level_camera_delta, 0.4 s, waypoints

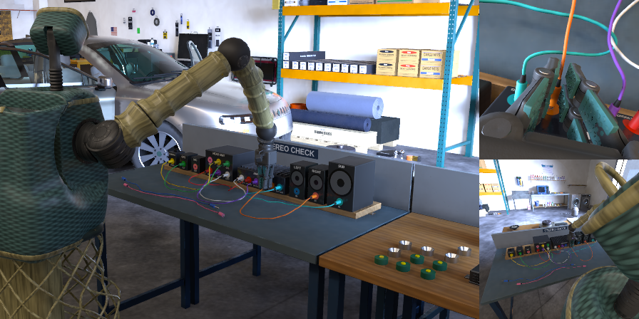R 114 641 2365, -1 100 -1, -73 0 68, 12. Camera 711, 0 22 98, 100 -1 0

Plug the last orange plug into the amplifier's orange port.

R509500509501500499489
